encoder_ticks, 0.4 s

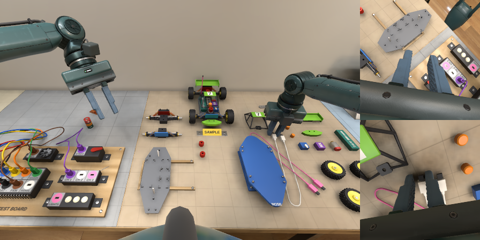R joints 82 44 -100 65 91 -75 -148, 559 -347 813, 0 0 -100, -18 -98 0, 18. L joints 103 38 -109 70 140 -98 67, 464 190 993, -50 -40 -77, -61 79 -1, 26. Torso joints 361. Base. Head 0 43. Camera 112 0 1294, 73 0 -68, 0 -100 0
2987,2553,916,2790,3086,1200,359,18,3217,2479,803,2849,3646,933,2815,26,361,0,0,2048,2048,2538

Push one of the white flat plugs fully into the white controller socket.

2994,2558,918,2798,3086,1191,363,0,3217,2479,803,2850,3645,933,2815,26,361,0,0,2048,2048,2538
